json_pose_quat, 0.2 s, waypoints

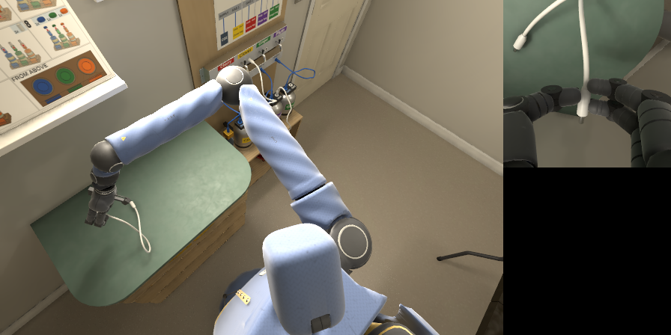R 722 263 1000, 8 43 -90, -62 72 29, 6, tips 0 -19 159, 15 9 160, -15 11 161. Base. Camera 154 76 1950, 32 -35 -88, -67 -74 5
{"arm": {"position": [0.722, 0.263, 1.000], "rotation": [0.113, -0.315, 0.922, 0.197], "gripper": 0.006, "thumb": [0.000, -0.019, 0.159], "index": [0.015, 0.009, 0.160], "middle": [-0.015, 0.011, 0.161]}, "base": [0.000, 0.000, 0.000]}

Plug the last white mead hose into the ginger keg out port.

{"arm": {"position": [0.699, 0.255, 1.061], "rotation": [0.123, -0.240, 0.922, 0.277], "gripper": 0.000, "thumb": [0.000, -0.001, 0.148], "index": [0.015, -0.005, 0.151], "middle": [-0.015, -0.005, 0.151]}, "base": [0.000, 0.000, -0.001]}
